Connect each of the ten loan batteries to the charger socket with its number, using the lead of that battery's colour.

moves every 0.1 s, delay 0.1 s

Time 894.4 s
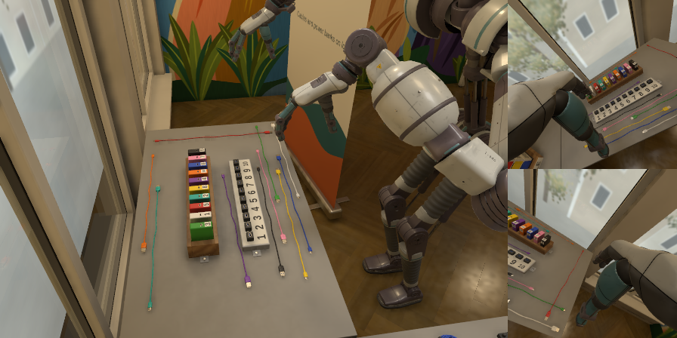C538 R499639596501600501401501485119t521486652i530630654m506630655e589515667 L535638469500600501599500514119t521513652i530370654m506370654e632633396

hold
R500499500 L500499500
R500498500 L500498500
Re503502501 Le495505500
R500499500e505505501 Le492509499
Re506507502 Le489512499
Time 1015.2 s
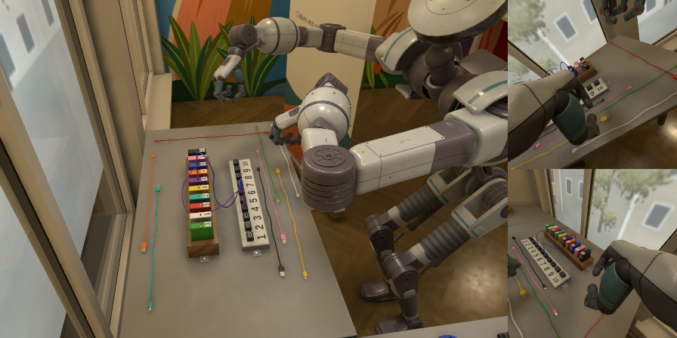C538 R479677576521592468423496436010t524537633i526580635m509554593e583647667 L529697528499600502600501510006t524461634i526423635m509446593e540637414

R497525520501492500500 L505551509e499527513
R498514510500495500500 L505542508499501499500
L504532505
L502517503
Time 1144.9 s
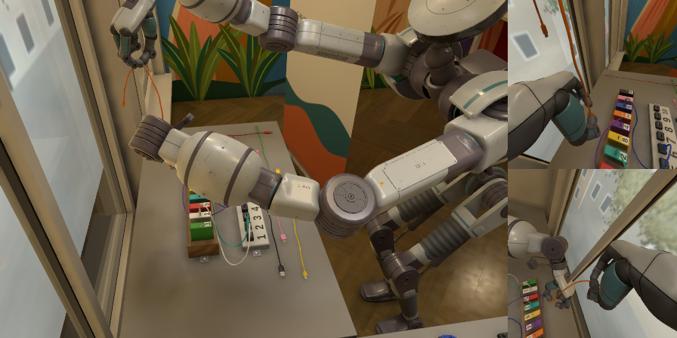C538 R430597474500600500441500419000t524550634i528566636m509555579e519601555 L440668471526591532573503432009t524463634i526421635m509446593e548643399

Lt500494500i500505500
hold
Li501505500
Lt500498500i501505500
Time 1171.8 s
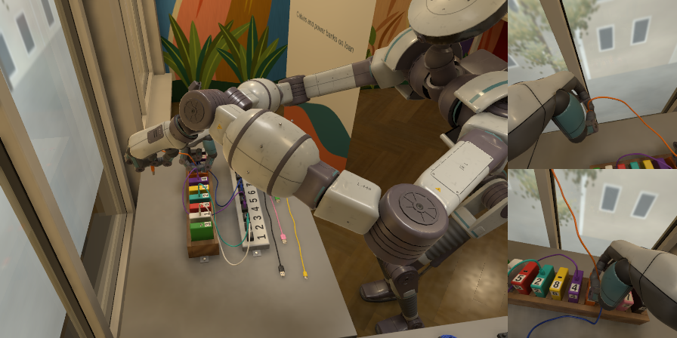C538 R454696496496593463400496501000t523549631i528565633m509555581e540681610 L437647439483593533595506531000t524454633i528432635m509444579e568627371

R500499500t501482503i498518502m500500511
Rt500492500i499508500m499501509
Rm499502507
R499502501
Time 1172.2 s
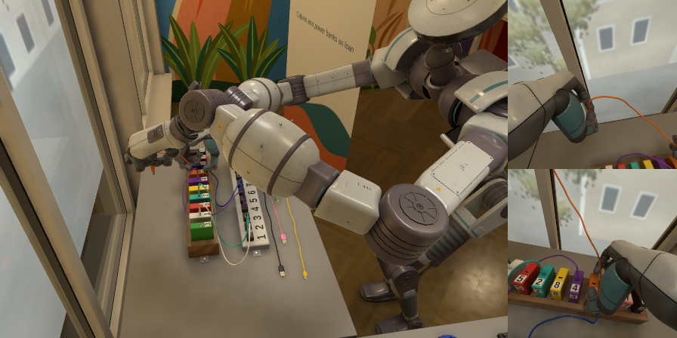C538 R454695496496593463400496501021t524529634i525587635m508554594e540680610 L437647439483593533595506532000t524454633i528432635m509444579e568627371

hold
Rm500501501
Rm500501500
Rm500501499
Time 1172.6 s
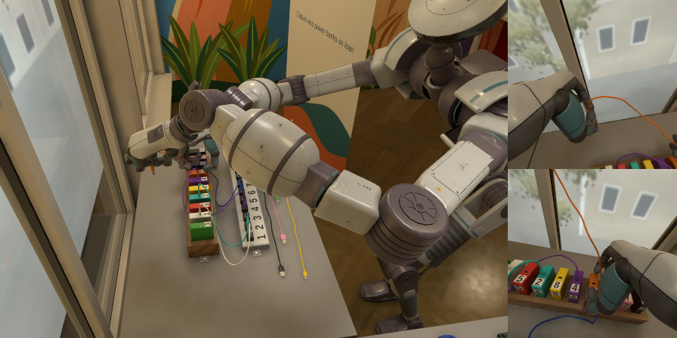C538 R454696496496593462400496502022t524529633i525588635m508555596e540680610 L437647439483593533595506531000t524454633i528432635m509444579e568627371

Rm500500499
Rm501500499
Rm501500499
Rm500500499 L501499501
Rm500500499 L510495505499500500500
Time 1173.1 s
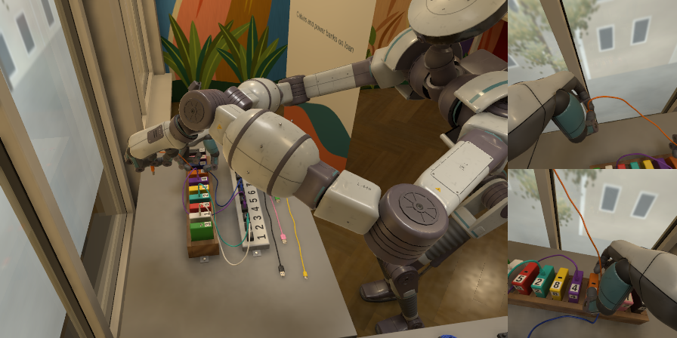C538 R454696496496593462400496502022t524529633i525588635m509555594e540680610 L437647439483593533595506531000t524454633i528432635m509444579e568627371

Rm500500499 L519491511498501499500
Rm500500499 L524488514497502499500
L525488514497502498500
L524489514497501498500e506489495
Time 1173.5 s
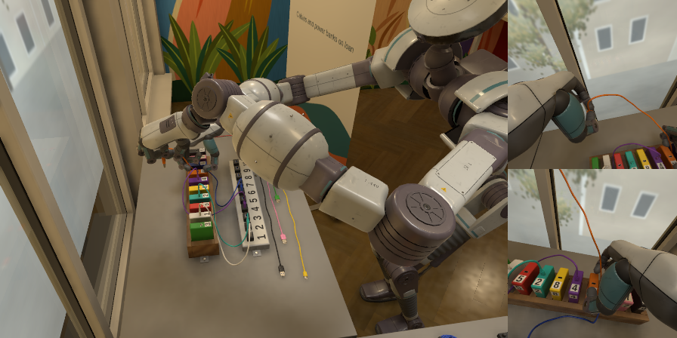C538 R454696496496593462400496501022t524529633i525588635m509555592e540680610 L447642444485594530595506530000t524454633i528432635m509444579e570625369

L524489514497501498500
Rm500500501 L524488513496502498500
L525490513497502498500
L524489514497501498500
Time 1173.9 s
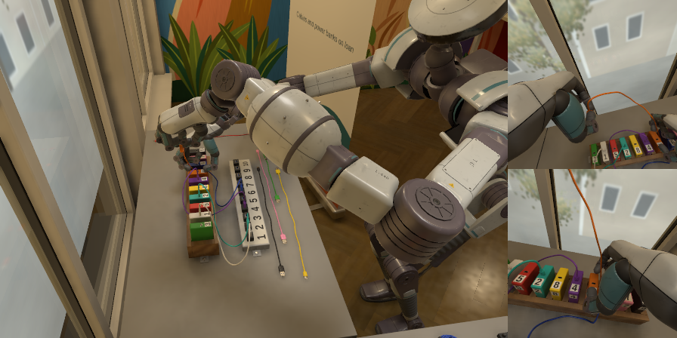C538 R454696496496593462400496501022t524529633i525588635m509554593e541680610 L457637449487596525596506528000t524454633i528432635m509444579e572621367

L524489514497501498500
L524488515497502498500e502489499
Rm499500501 L525489514497502498500e503486499
L524488513497502498500e501488500
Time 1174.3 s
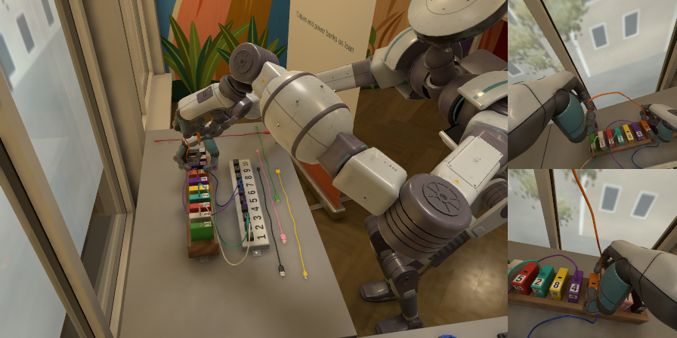C538 R454696496496593462400496501022t524529633i525588635m509554593e541680610 L468633455489597521597505526000t524454633i528432635m509444579e573616367

Re500501501 L524488513497501498500e500490501
L522492513497501498500t505477486i505522484e499491501
L518487512497501499500e499489502
L512497507498501498500e499495502
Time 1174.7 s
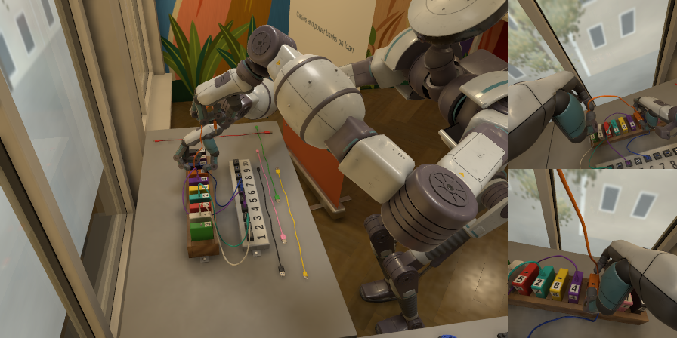C538 R454696496496593462400497501021t524529633i525588635m508554593e540680610 L477628460491598517597504524000t524454633i528432635m509444579e573612367

Rm501500500 Le500498500
hold
hold
hold
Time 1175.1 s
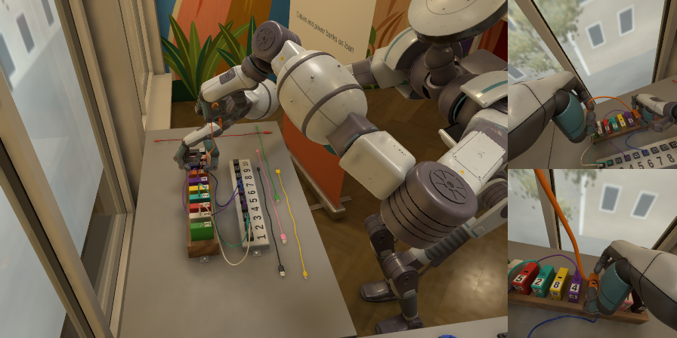C538 R454696496496593462400496501021t524529633i525588635m509554593e540680610 L478628460492598517597504523000t524454633i528432635m509444579e573612368

hold
Rm500501500 L500499501
hold
hold
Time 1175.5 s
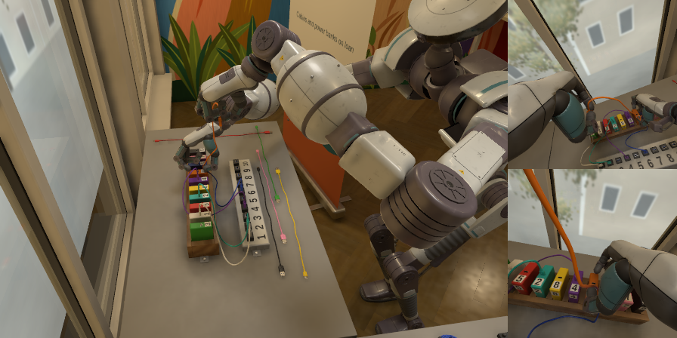C538 R454696496496593462400496502022t524529633i525588635m509554593e540680610 L478628461492598517597504523000t524454633i528432635m509444579e573612368

hold
L491494502498501499500
L481488504496502499500
L476485506495502498500
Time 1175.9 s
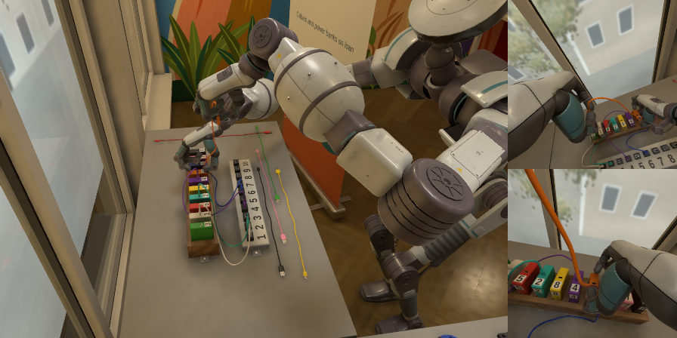C538 R454696496496593462400496502022t524529633i525588635m509555593e541680610 L475625461493599514598503522000t524454633i528432635m509444579e570610371

Rm499500500 L477487505495502498500
L478486504495502498500
L478485503495502499500
L477485504495502499500e486486521
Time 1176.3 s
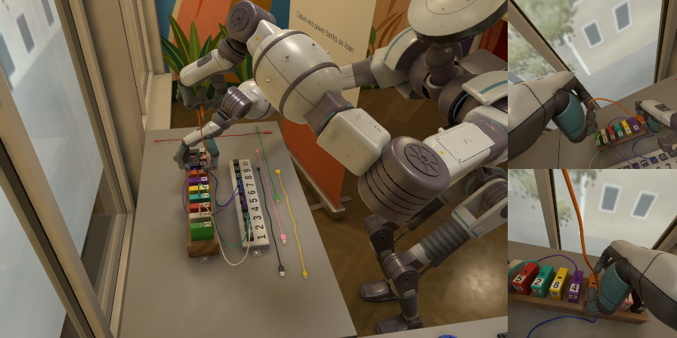C538 R454696496496593462400496502022t524529633i525588635m508555593e540680610 L465619463497600507598501519000t524454633i528432635m509444579e563605380

L477485505495502499500e487483522
L478486505495502499500
Rm501500500 L481488504496502499500
L489493502
